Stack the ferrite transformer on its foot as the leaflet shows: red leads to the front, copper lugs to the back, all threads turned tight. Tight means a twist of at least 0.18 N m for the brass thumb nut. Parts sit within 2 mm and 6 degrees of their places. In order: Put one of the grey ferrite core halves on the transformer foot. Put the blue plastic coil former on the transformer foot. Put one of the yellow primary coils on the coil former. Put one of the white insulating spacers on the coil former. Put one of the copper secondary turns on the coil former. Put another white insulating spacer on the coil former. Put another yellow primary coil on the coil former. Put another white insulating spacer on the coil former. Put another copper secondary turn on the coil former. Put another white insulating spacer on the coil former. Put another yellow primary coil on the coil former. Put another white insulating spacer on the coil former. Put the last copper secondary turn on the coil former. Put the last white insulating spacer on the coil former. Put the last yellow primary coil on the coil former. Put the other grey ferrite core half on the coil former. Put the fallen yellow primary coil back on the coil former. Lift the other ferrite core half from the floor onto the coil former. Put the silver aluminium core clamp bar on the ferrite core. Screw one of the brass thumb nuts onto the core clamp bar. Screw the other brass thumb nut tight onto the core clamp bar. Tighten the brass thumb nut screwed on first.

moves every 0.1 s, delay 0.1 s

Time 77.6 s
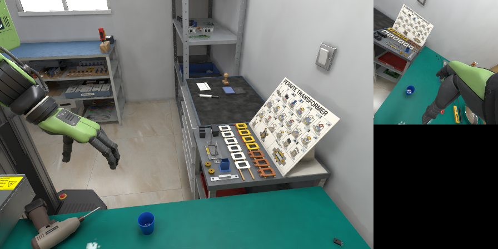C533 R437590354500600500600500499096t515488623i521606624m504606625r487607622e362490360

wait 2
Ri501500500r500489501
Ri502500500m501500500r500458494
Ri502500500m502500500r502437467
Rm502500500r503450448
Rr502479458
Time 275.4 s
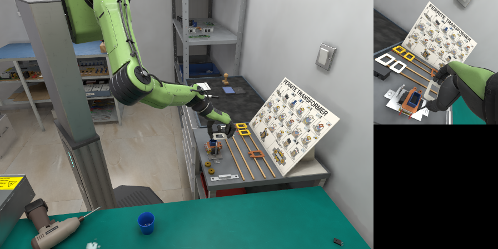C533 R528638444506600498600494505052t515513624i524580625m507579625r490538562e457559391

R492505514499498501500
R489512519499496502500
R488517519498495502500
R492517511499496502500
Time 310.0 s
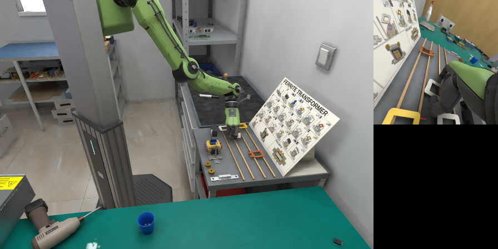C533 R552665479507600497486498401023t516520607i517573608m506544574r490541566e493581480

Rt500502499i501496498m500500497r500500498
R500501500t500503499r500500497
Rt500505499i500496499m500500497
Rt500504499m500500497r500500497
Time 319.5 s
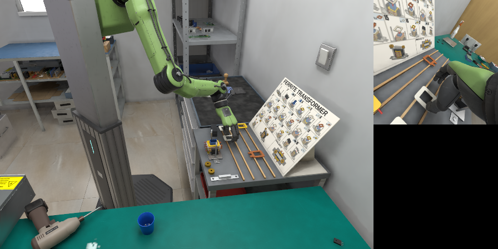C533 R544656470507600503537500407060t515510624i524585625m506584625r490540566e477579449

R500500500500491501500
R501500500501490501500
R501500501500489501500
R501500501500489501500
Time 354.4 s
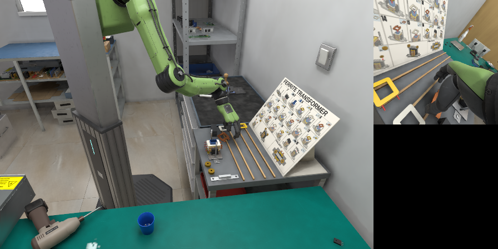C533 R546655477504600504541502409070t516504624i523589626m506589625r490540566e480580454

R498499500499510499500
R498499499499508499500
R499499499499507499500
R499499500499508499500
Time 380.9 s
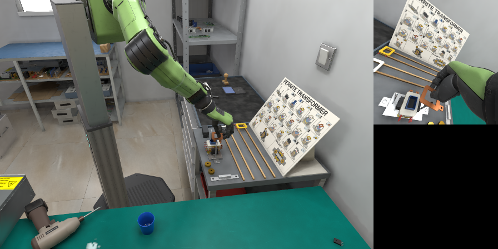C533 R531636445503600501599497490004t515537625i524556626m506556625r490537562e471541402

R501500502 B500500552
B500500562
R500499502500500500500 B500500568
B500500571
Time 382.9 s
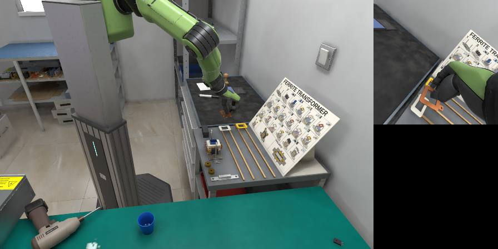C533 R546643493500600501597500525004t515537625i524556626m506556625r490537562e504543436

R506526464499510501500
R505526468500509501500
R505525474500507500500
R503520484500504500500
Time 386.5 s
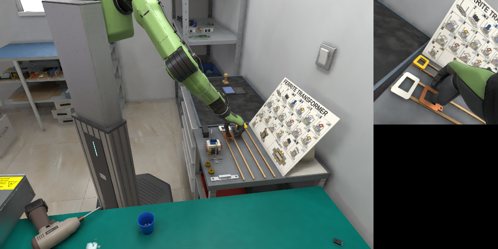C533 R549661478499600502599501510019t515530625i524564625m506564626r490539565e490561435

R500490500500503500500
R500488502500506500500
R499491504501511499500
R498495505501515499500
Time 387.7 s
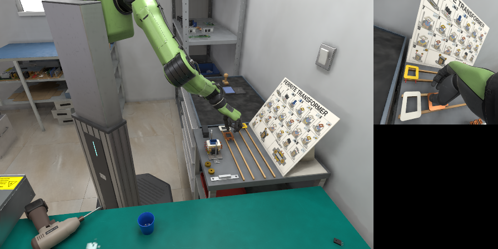C533 R548655483505600505591497459019t515530625i524564625m506564626r490540566e488568439

R499499502
hold
R500500500500500500500
hold
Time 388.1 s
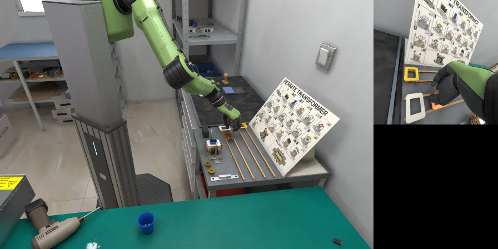C533 R548655484506600505588497452019t515530625i524564625m506564626r490540566e487570441

hold
R500499500
R500495500e500495500
R500487500e500487500
R500482500e500482500
R500483500e500483500
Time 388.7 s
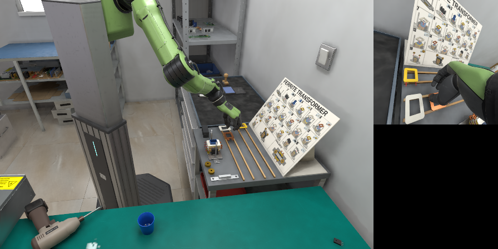C533 R548651484506600505588497452019t515530625i524564625m506564626r490540566e487565441

R500489500e500489500
hold
hold
hold
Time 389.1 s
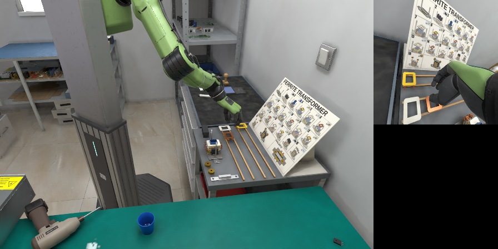C533 R548648484506600505588497452019t515530625i524564625m506564626r490540566e487562441

hold
B500500499
B500500489
B500500473
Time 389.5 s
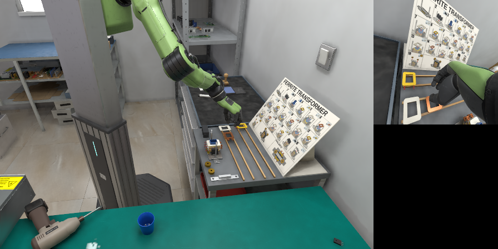C533 R548648483506600505587497451019t515530625i524564625m506564626r490540566e487562440

R499500499 B500500460
B500500459
B500500470
hold
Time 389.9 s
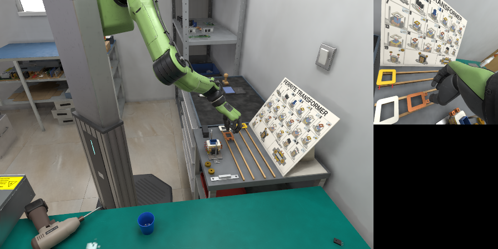C533 R544648467507600504581497442019t515530625i524564625m506564626r490540566e479562431

R501500503
hold
hold
hold
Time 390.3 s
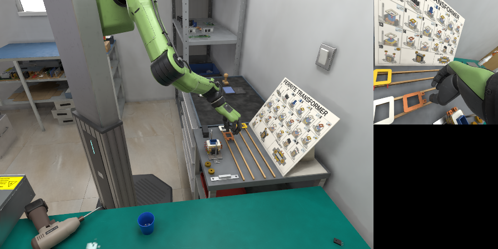C533 R545648468507600504581497442019t515530625i524564625m506564626r490540566e479563431

hold
R500501501500503500500t500494500i500506501m500506500
R500502504501506500500t500485500i500515501m500515500
R500502505501507500500t500478500i500522500m500522500
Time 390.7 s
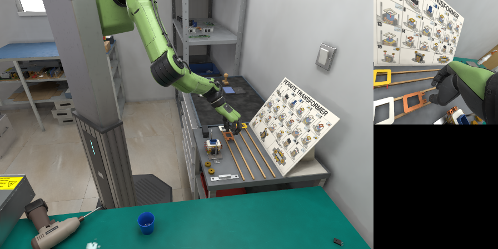C533 R544648468507600505579497438032t515523625i524570626m506571626r490540566e478564433

R500502504501508500500t500481500i500518500m500518500
R499503503501510500500
R500503504501511500500
R500503504501511500500
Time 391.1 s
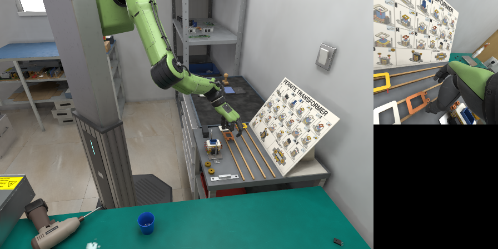C533 R544650470508600505569498428068t514505625i524588626m506588626r490540566e478569437

R500502504501512499500
R499503505501514499500
R500503505501515500500
R500503505500516500500
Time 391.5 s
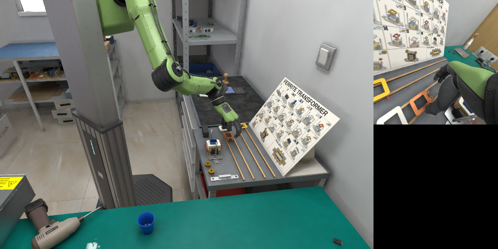C533 R544651472510599505553499415069t514504625i524588626m506588626r490540566e478574443

R500503506500516500500
R500504506500516500500
R500504506500517499500
R500504507500516500500
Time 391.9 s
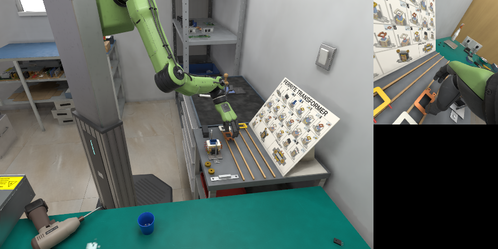C533 R545653474511599502534499406069t514504625i524588626m506588626r490540566e479577449

R500504507500514500500
R500503506500510500500
R500502504500507501500
R500502503500504501500
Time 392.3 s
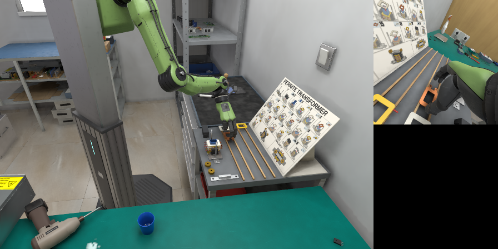C533 R545654477511599500515498401069t514504625i524588626m506588626r490540566e481581458

R500501501500502500500
R500500500500501500500
hold
hold
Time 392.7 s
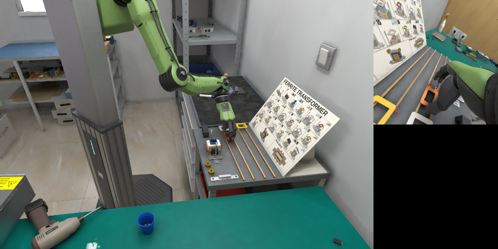C533 R545655477511599500512498401069t514504625i524588626m506588626r490540566e482581460

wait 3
R499500499
hold
R500500500
hold
R500501500
R500505500500501502500
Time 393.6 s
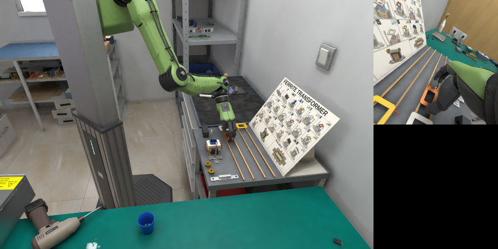C533 R544655477511599500513498401069t514504625i524588626m506588626r490540566e481581459

R500509500499501503500
R501511501499501504500
R501512500499501504500
R500510500500501504500
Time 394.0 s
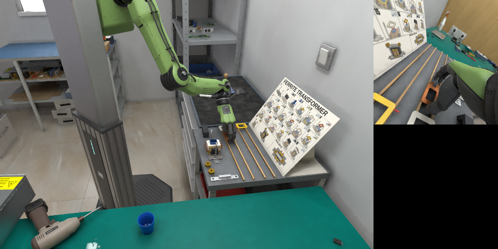C533 R545659477506600499511498401069t514504625i524588626m506588626r490540566e483582463

R500508500500500503500
R500504500
hold
hold
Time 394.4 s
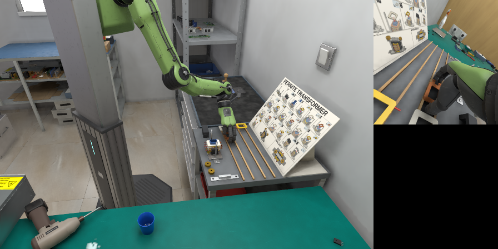C533 R544662477502600499511498401069t514504625i524588626m506588626r490540566e484583466

Rt501502500i500498500m500496500
Rm500495500
Rt500503500i500497500m500495500
Rt500503500i500497500m500495500
Ri500497500m500495500
Rt500498500i500497500m500500499
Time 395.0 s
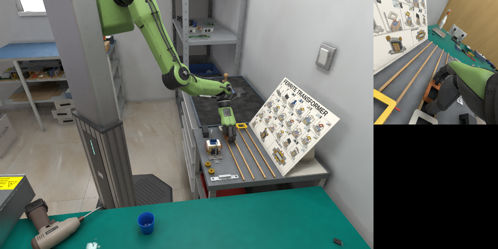C533 R544662477502600499511498401062t515507625i524584626m506583626r490540566e484583466

Ri500496499
hold
Rt500499500i500501500
Rt500505500i499500500m500497500r500500499
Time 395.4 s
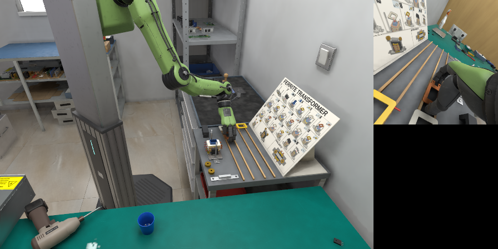C533 R544662477502600499511498401064t515504625i524582625m506583625r490540566e484583466

Rt501509500i499497500m500495500r500500497
Rt501512500i500494500m500494500
Rt500510500r500500497
Rt500511500i500493500m500494499r500500497
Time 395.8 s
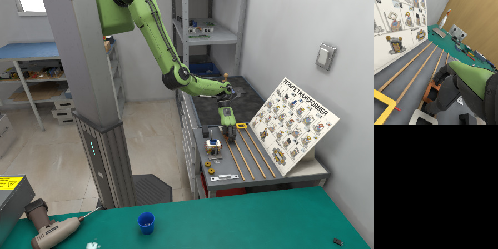C533 R544662477502600499511498401060t515506625i524581626m506581625r490540563e484583466

hold
Rt500512500m500494499r500500497
hold
Rr500499501
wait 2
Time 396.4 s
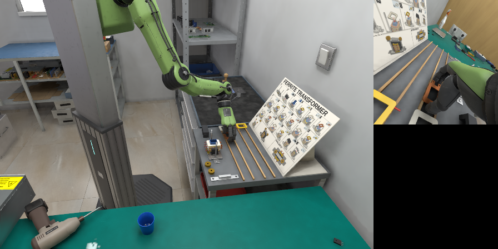C533 R544662477502600499511498401060t515506625i524581626m506581625r490540560e484583466

Rt501512499r500499501
hold
Rr500499501
hold
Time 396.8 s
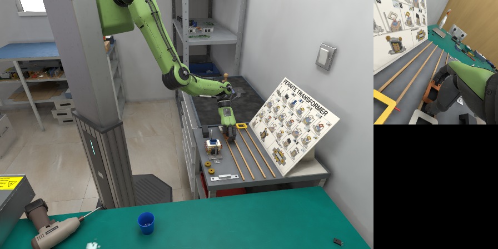C533 R544662477502600499511498401060t515506624i524581626m506581625r490538562e484583466

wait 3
R499493501499499500500
R499485501499496499500
R498481501500491499500
R496480502501486499500
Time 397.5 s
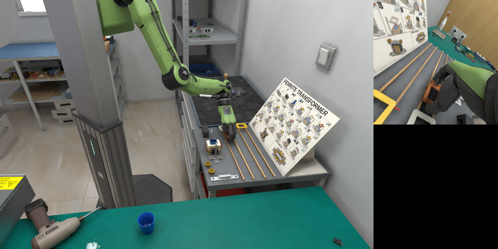C533 R544658477503600498515497401060t515506624i524581626m506581625r490538562e482582462

R496479503501482499500
R496479504501479499500
R496480504501477500500
R496481505500477500500
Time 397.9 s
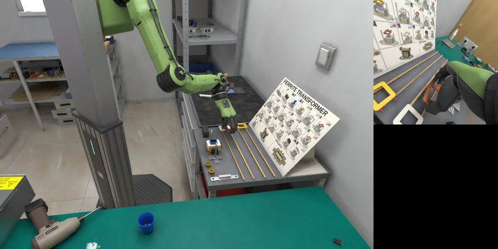C533 R543648478505600500542498409060t515506624i524581626m506581625r490538562e479577449

R496481505499479500500
R496482504499481500500
R496485504499485500500
R497488503499490500500
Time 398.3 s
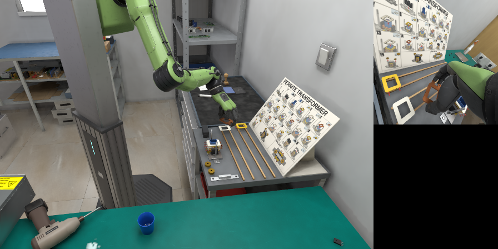C533 R541640480505600500568497427060t515506624i524581626m506581625r490538562e479571440

R499493502499495500500
hold
hold
hold
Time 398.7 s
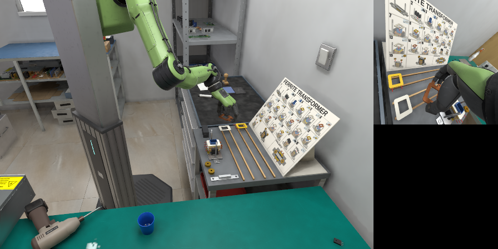C533 R541638480505600500573496431060t515506624i524581626m506581625r490538562e479570439

R499499500 B500500499
B500500490
B500500473
B500500455
R499500498 B500500443
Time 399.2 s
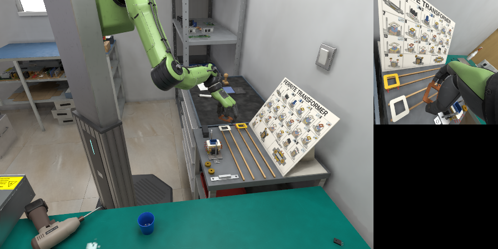C533 R539638474505600499569496428060t515506624i524581626m506581625r490538562e474570434

B500500438
R499500499 B500500440
B500500449
B500500463
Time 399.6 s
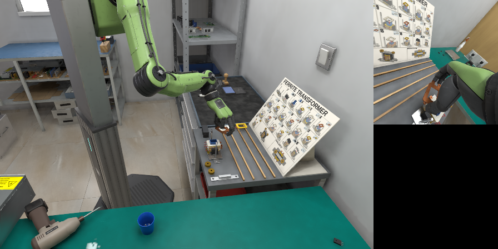C533 R531638450505600499555496416060t515506624i524581626m506581625r490538562e460569423

R501499502 B500500481
hold
hold
hold
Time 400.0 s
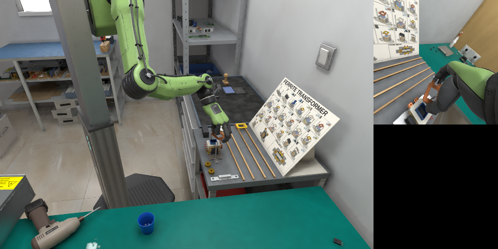C533 R528638444505600499550496414060t515506624i524581626m506581625r490538562e457570421

hold
R500500500
hold
hold
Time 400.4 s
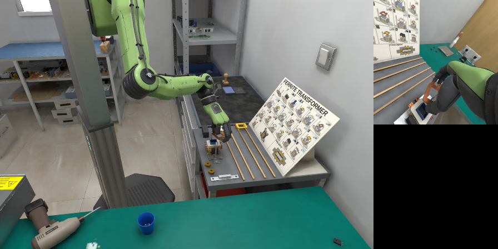C533 R528638444505600499551496414060t515506624i524581626m506581625r490538562e458570421

R499500502500497500500
R498500503500494501500
R498500504500492501500
R498501504501491501500
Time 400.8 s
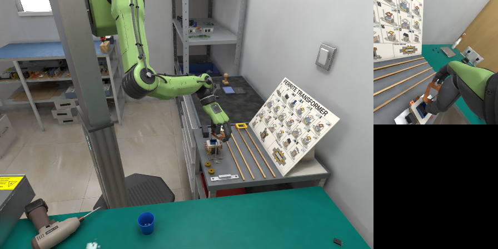C533 R528638445504600499557497418060t515506624i524581626m506581625r490538562e457569420

R498501504501491501500
R498501505500490501500
R498501505500488502500
R498502505500487501500
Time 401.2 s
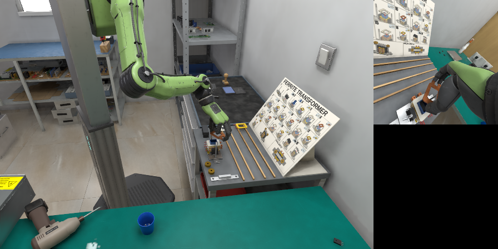C533 R527638447502600500569499428060t515506624i524581626m506581625r490538562e456567418

R498502505500486501500
R498502505500485501500
R497502504500484501500
R497503505500483501500
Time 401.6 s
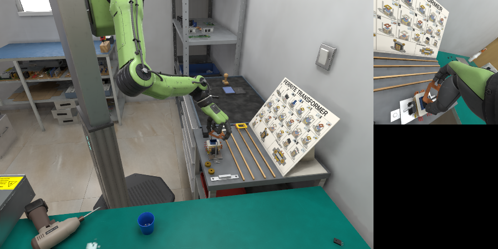C533 R526639449500600500584500445060t515506624i524581626m506581625r490538562e455563415

R498503505500482501500
R498504505500481501500
R497505504500480500500
R498505504499480500500
